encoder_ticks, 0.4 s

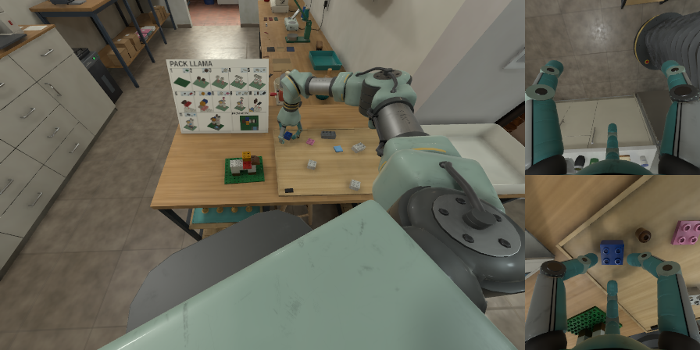R joints 82 48 -101 70 -114 86 -4, 564 -394 873, 0 0 -100, -100 -3 0, 49, tips 0 -33 146, 28 16 146, -28 16 146. L joints 17 110 1 121 -103 117 -100, 291 448 1167, 0 0 -100, 0 -100 0, 142, tips 0 82 147, 71 -41 147, -71 -41 147. Torso joints 413. Base. Head -27 56. Camera 88 -32 1436, 50 -25 -83, -45 -89 0
2984,2590,895,2840,751,3023,2002,49,0,-33,146,28,16,146,-28,16,146,2237,3298,2059,3424,873,3377,913,142,0,82,147,71,-41,147,-71,-41,147,413,0,0,2048,1743,2685

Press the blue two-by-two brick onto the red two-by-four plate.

2979,2589,896,2838,751,3018,2004,41,0,-26,146,22,12,146,-22,13,146,2237,3298,2059,3424,873,3377,913,142,0,82,147,71,-41,147,-71,-41,147,413,0,0,2048,1743,2685
